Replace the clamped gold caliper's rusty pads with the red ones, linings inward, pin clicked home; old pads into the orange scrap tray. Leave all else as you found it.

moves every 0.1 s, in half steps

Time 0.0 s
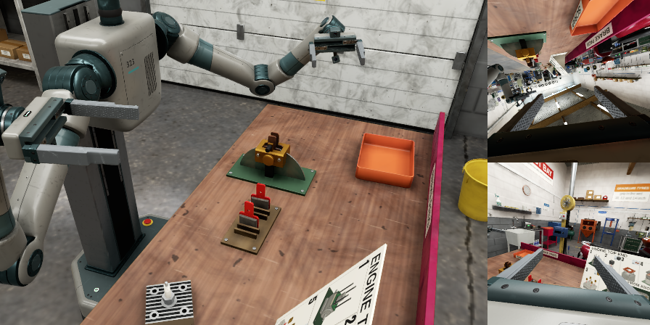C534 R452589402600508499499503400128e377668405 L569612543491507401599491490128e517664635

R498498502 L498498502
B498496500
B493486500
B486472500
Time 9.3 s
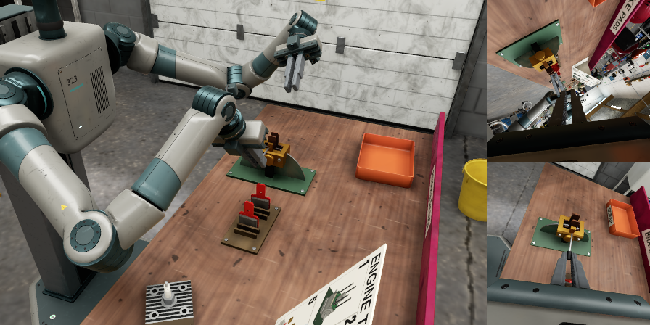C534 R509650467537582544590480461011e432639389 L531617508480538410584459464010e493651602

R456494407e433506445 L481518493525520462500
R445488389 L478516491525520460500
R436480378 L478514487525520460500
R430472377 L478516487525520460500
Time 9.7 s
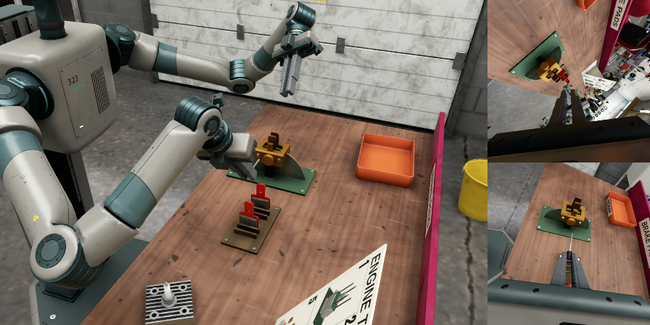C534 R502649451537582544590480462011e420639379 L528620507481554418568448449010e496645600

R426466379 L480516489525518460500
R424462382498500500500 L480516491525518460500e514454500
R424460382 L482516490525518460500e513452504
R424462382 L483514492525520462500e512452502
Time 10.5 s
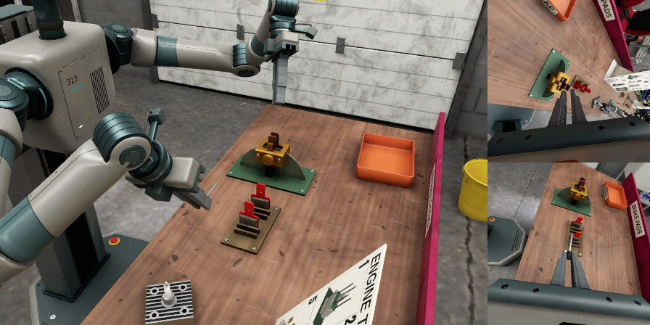C534 R478637412537582544590479462011e386630361 L523626503496580441528444422010e500629601

R446472419 L485514492525520460500e508448501
R456476432 L487514492525520462500e509448493
R464480445 L489514492525518462500
R472484458 L487512492523520462500e508462483
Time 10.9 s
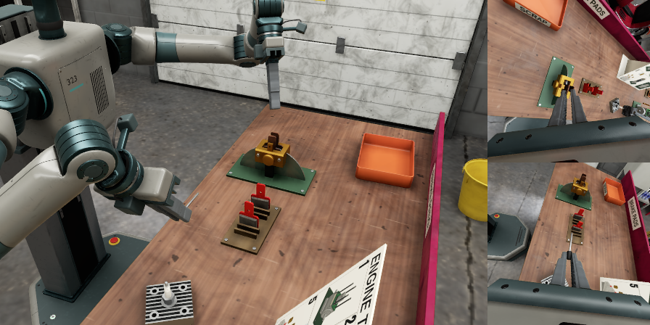C534 R471634400537582544590480462011e376626359 L521628502508587451509451414010e502621600

R480488471 L486512490523520460500e506454487
R485492480 L487512492523520460500e505450491
R488492490 L489512492525520460500e506458483
L489512492525518462500e506464475
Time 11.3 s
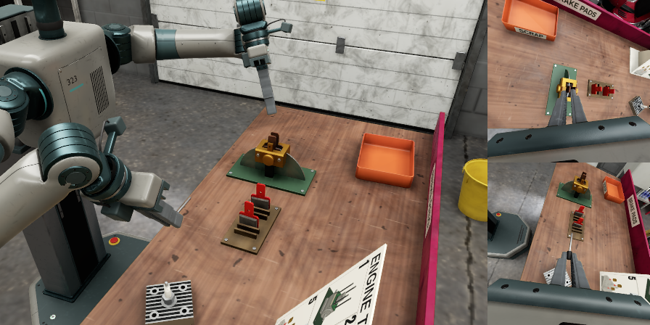C534 R467632394537582544590480462011e373625358 L519631500525589463487465407010e503613598

L488512490525518462500e505454479
L491514491523518464500e503456481
L491512491521518467500
R498498502 L491514493518516471500
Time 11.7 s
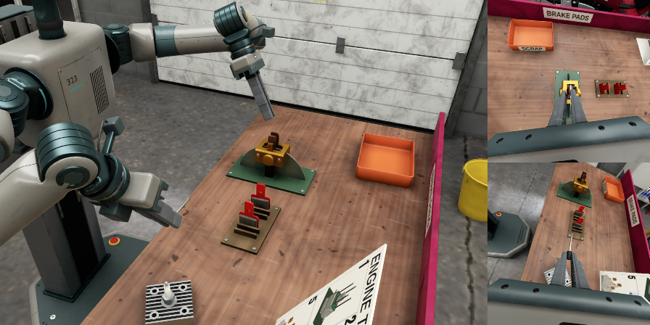C534 R467632394537582544590480462011e373624358 L517634497540587472472483406010e503606594

L493512493516514473500
L495512495513510478500e501486482
L497510494511510480500e500480486
L497510496508506487500e501480492
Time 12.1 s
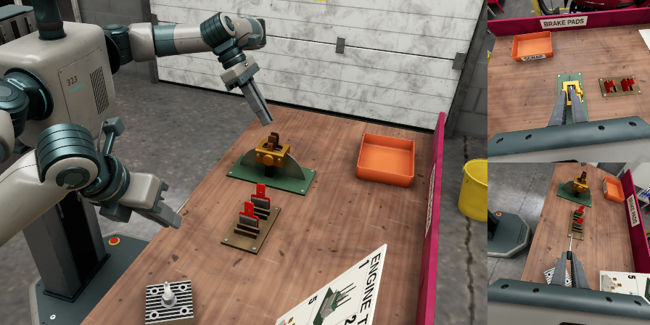C534 R467632394537582544590480462011e373625358 L517636496550583476464495407010e504604591

Re504500501 L498508498506506489500e499480496
L500508500e500488498
L500508502
hold
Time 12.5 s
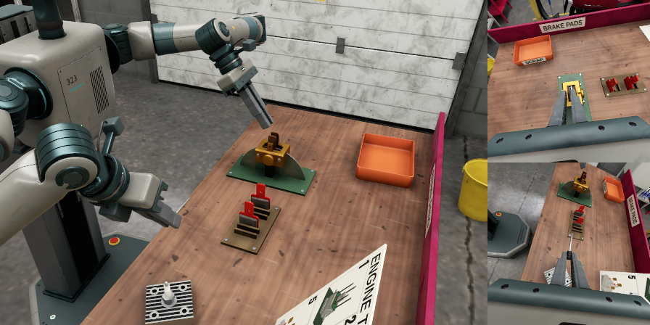C534 R467632394537582544590480462011e373625358 L517638495554581477461500408010e504601590

hold
L498500502
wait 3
R499498504
R499498506
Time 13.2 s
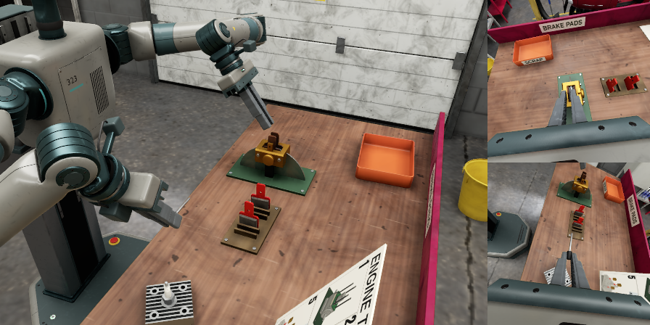C534 R467632394537582544590480462011e373625358 L517638495554581477461500408010e504601590

L497496505
hold
hold
R499496504
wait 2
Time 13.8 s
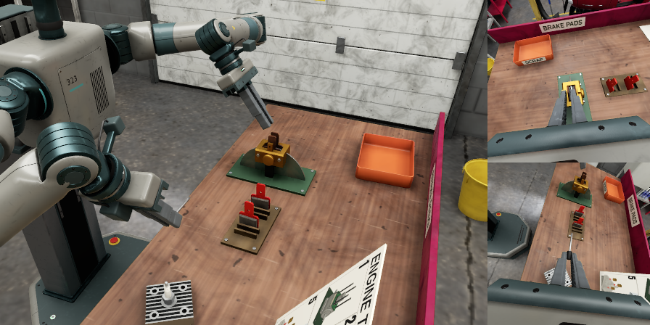C534 R467632394537582544590480462011e373625358 L517638496554581477461500408010e504601590

L508512501
L518522497
L523532495
L523530495500500498500
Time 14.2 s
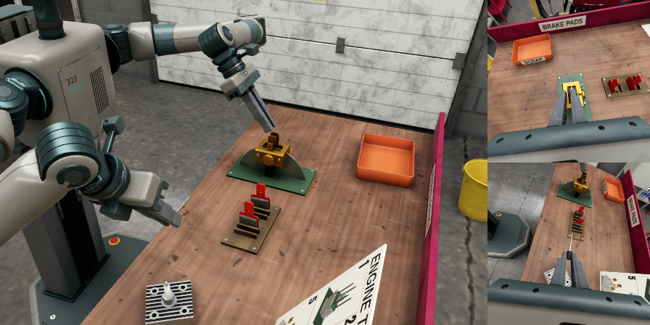C534 R467632394537582544590480462011e373625358 L519641495554581477461500408010e504603591

L516524496
R498498502 L508514499
hold
L500500502
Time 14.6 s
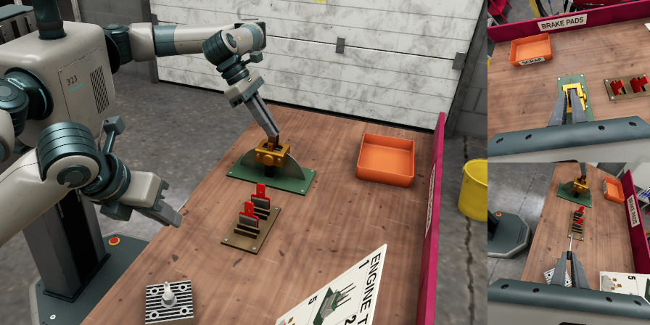C534 R467632394537582544590480462011e373625358 L521644494554581477461500408010e504606590

hold
L500498502500500500489
hold
L498498502
hold
L498488502
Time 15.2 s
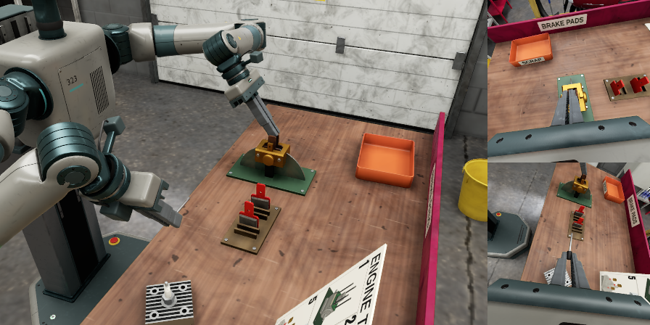C534 R467632394537582544590480462011e373625358 L521644494554581477461500408003e504606590

L498470502
L498446502
L498418502
L496402503
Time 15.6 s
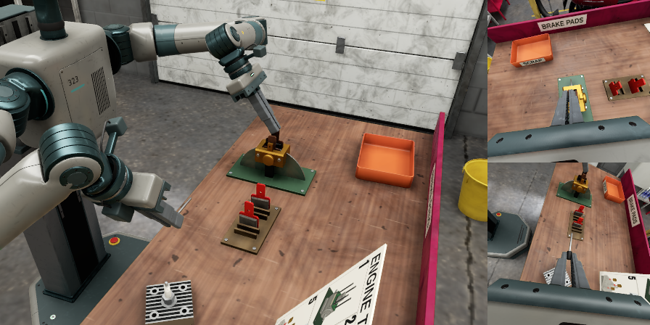C534 R468632394537582544590480462011e373625358 L522639494552583478461500408003e504603590

L491396505
L493416505e496458503
L493458507e498480500
L501488504e500496500
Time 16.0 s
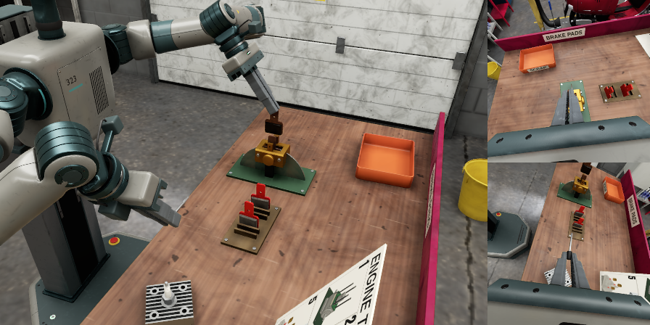C534 R467632394537582544590480462011e373625358 L521626494554581477461500408003e503595589

Le500502500
hold
hold
hold
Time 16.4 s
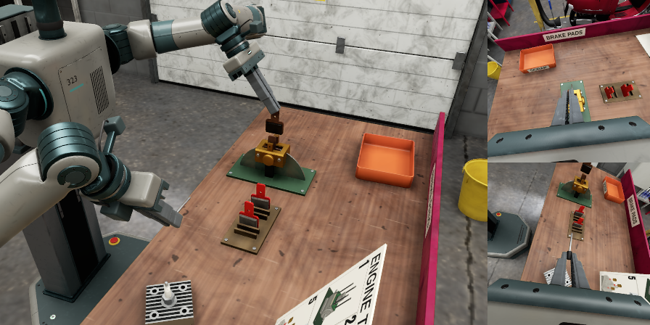C534 R467632394537582544590480462011e373625358 L521626494554581477461500408003e503595589

hold
L517502506e501510510
L540504510e500512514
L573508516e499518524
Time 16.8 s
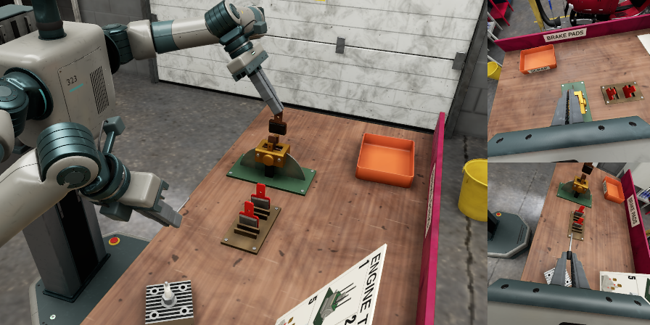C534 R467632394537582544590480462011e373625358 L525627495554581477461500408003e503596590

L600512520500498500500e500522526
L621516523e500528526
L629518526500498498500e499524522
L633518527e500526514
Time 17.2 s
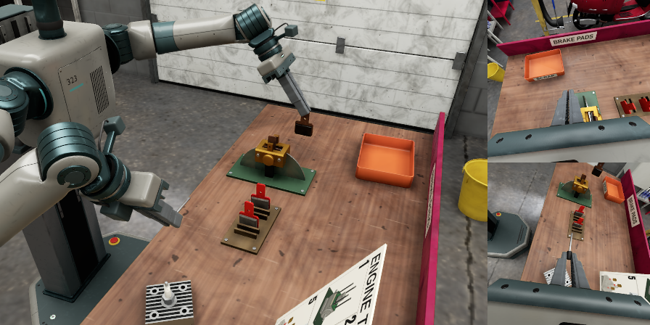C534 R467632394537582544590480462011e373625358 L544630498554581478462500408003e503599594

L633516525497496496500e501522506
L631518525e502522498
L631518525e503514490
L633518525500498498500e505514477
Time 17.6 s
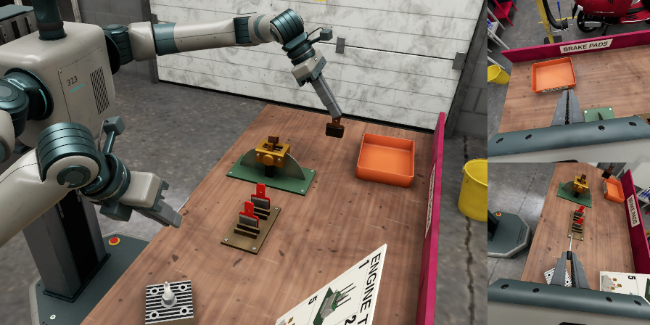C534 R467632394537582544590480462011e373625358 L566633502554581478463500407003e503602594

L633516525500498498500e505514467
L633516525e508510454
L631520525500496498500e505508449
L629526524e505512437
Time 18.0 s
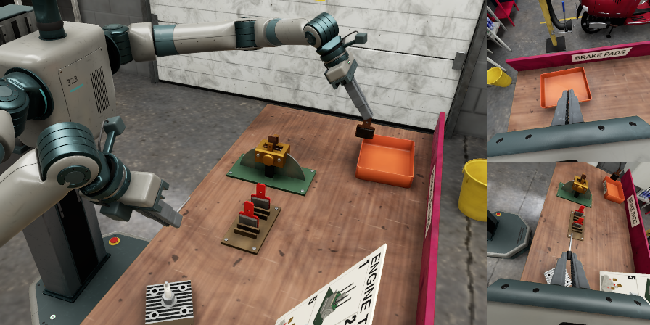C534 R467632394537582544590480462011e373625358 L589637506554581479464500407003e504604589

L620540521e504516429
L596564518499498496500e504526443
L567582515e504536459
L536582509e501540480
